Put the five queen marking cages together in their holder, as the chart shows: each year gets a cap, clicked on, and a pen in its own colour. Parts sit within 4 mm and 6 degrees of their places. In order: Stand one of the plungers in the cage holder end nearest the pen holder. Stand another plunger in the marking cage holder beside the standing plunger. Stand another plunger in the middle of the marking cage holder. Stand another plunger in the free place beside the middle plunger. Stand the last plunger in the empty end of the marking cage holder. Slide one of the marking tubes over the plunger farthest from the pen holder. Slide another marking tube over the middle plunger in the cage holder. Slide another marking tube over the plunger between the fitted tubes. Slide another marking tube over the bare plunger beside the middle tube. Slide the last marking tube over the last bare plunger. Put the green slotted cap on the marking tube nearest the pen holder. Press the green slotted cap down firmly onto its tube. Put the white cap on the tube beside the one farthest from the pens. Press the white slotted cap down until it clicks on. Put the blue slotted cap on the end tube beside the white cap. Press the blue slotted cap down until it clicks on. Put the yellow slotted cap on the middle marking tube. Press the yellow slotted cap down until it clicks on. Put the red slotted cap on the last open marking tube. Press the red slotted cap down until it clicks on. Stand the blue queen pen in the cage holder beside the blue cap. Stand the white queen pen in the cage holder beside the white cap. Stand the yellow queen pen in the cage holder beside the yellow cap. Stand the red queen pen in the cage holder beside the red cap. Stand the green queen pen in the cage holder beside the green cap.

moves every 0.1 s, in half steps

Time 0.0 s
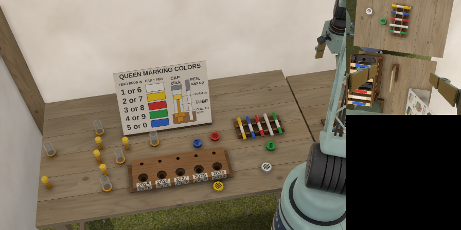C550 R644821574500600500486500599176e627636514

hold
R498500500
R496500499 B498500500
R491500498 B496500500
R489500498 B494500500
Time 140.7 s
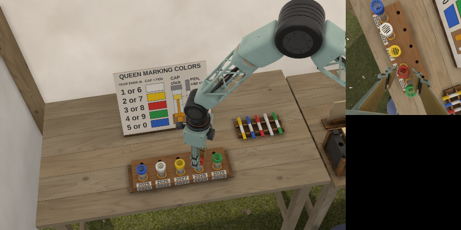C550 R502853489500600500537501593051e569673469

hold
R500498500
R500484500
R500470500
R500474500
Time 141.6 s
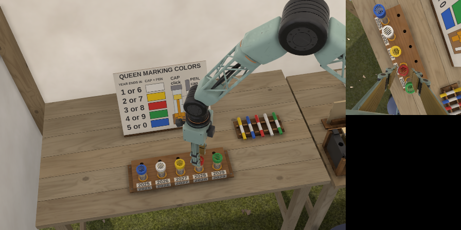C550 R502848489500600500537500593050e571670469

hold
hold
hold
hold
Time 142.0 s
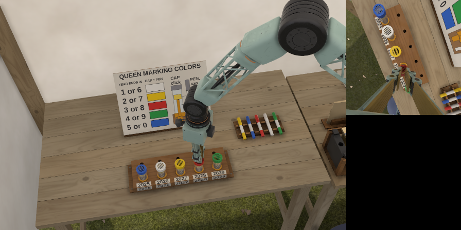C550 R502848489500600500537500593014e571670469

hold
R500506500
R500514500
R500518500
R500516500
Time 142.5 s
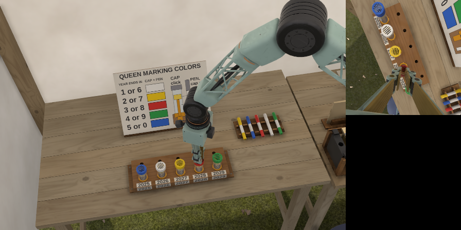C550 R502850489500600499537500593014e570672469

R500516500
R500520500
hold
hold
R500504500
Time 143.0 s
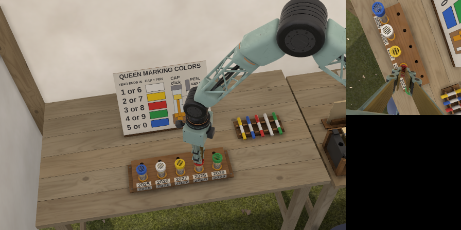C550 R502850489500600500537500593014e570672469

R502488500
R508466509500502500500
R519450523498506498515
R538462546493514493500
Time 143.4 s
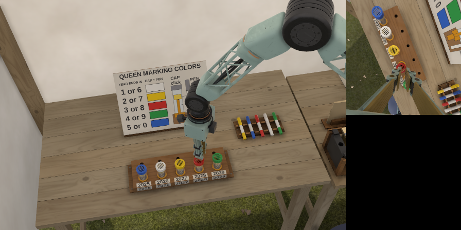C550 R504843492501600499539501592014e573667470

R554488567488524490500
R564508577483530487500
R567516579483534485500
R562520577483534485500
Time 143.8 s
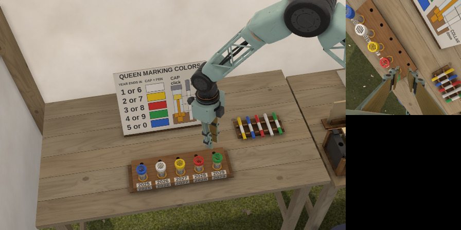C550 R517845507507599487559506581029e578668484

R562522577483534485500
R564524577483534485500
R564524577483534485500
R564524575483534485500
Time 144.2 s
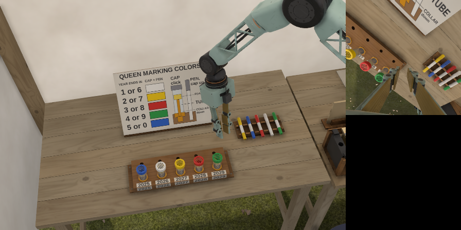C550 R531849523512595472577508563029e583676503

R562524575483534487500
R562524575483534487500
R562524575483534487500
R564526575483532485500
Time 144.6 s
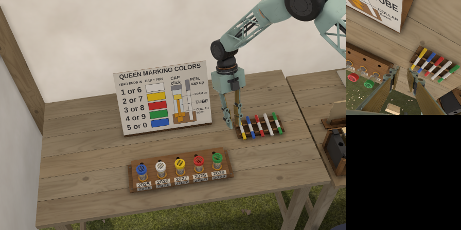C550 R544854538512590458591507541029e590685522

R564526575483532485500
R562526575485534487500
R562526575486532489500
R556528566488524490500
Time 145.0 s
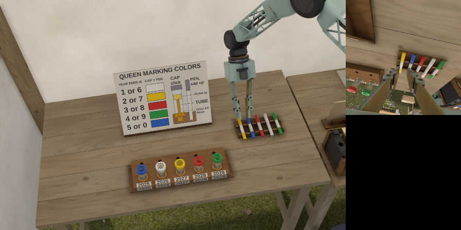C550 R557859554508583445598502518029e599697540

R548528556493514493500
R529526535497506496500
R513522516
R501514504
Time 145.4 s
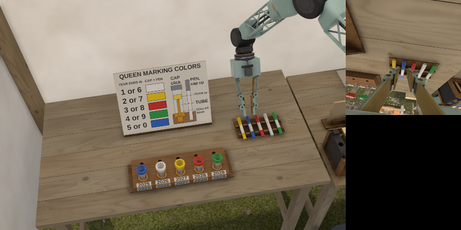C550 R562864560507581442599501513029e604705549

hold
hold
R500502500502500500500
hold
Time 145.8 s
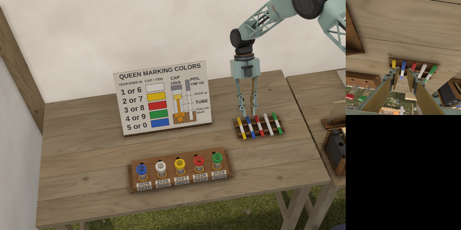C550 R562865560508582443599500513029e604705549

R500510500
R500522500
R500534498
R500538498
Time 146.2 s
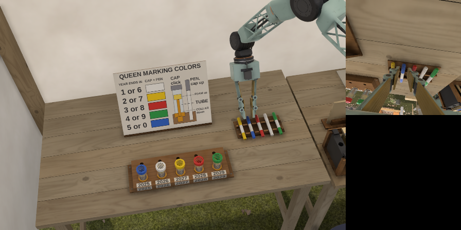C550 R562869560508582443599500514029e603708550

R500530500
R500518502
R500508500
R500506500502500500479
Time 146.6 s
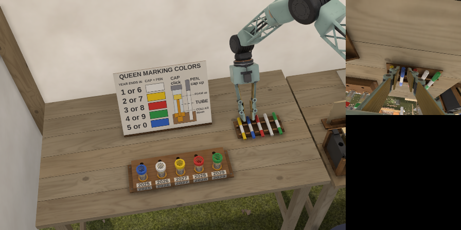C550 R562873560508582443599500514029e602712551

hold
R498500500
hold
hold
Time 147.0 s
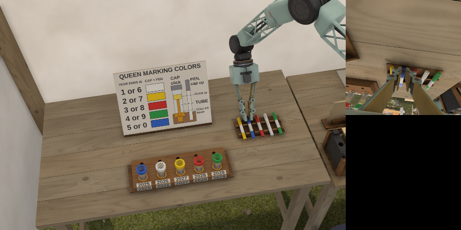C550 R562873560508582443599500514013e602712550

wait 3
R500486500
R500466498
R491436496503496504500
R480418490509490504500
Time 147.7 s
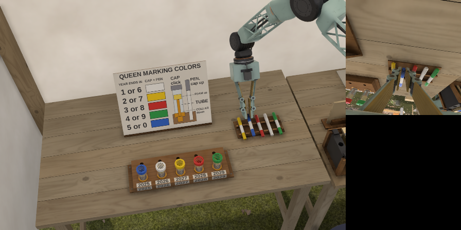C550 R561867560507583444599501514013e603706548

R464418481515482505500
R452434473522476506500
R441456469526472509500
R438466467527472511500
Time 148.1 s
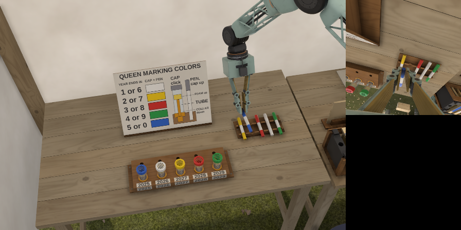C550 R552853555510590458596503529013e598689534

R438474465527474513500
R436478466527474515500
R432482465528474517500
R429484463528474517500
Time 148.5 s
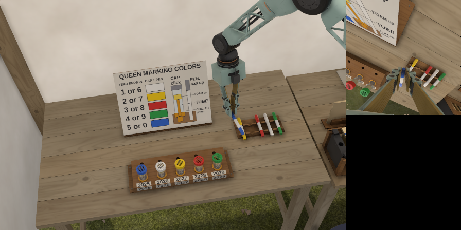C550 R539848548507597477588505548013e592677518

R429486461526476519500
R427484459526476519500
R425484460525476522500
R422484458525476522500
